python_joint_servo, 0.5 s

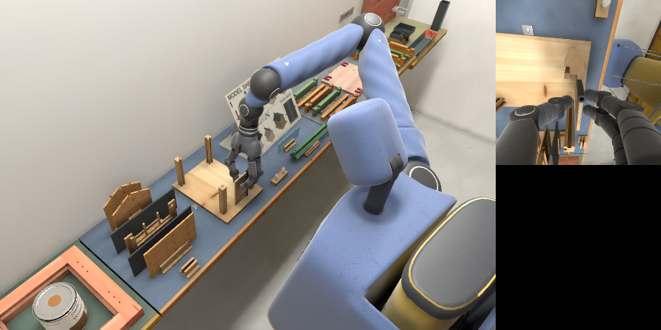R joints 115 38 -98 132 -67 25 -2, 521 -40 117, -12 24 -96, -98 -20 8, 18, tips 0 -21 176, 15 19 178, -15 19 178. Torso joints 506. Base. Camera -148 535 1066, 53 -47 -70, -65 -76 2
arm.servo_j([2.005, 0.663, -1.718, 2.302, -1.161, 0.429, -0.027])
arm.gripper.move(0.018)
arm.move_thumb(0.000, -0.021, 0.176)
arm.move_index(0.015, 0.019, 0.178)
arm.move_middle(-0.015, 0.019, 0.178)
torso.move(0.506)
base.move(0.000, 0.000, 0.000)

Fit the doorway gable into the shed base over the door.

arm.servo_j([2.065, 0.655, -1.677, 2.274, -1.183, 0.520, -0.017])
arm.gripper.move(0.019)
arm.move_index(0.015, 0.020, 0.178)
arm.move_middle(-0.015, 0.020, 0.178)
